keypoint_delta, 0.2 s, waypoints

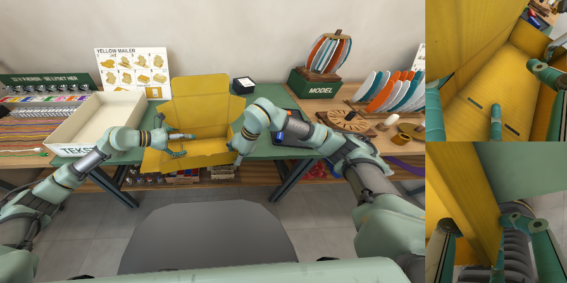R 95 481 346, -18 98 6, 71 17 -69, 12, tips 0 -15 142, 12 6 142, -10 10 142. L -117 448 420, 79 46 40, 60 -70 -38, 99, tips 0 58 147, 50 -29 147, -49 -29 146. Base. Camera 1329, 0 74 67, 100 0 0

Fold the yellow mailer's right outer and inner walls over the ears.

R472500510556509477541497493t501510494i481490486m508483491 L499511499513488489482517510i498506500m473468488 B500501500
